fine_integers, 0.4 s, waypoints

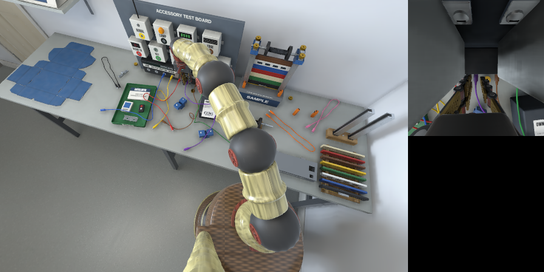R 798 341 79, 17 -4 -98, -22 -98 0, 22. Base. Camera 43 200 908, 42 2 -91, 5 -100 0
79843,34137,7941,30921,-3375,2711,2175,0,0,0

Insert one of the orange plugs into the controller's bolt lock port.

75518,31741,12232,30957,-3362,2715,2177,-15,-56,-2
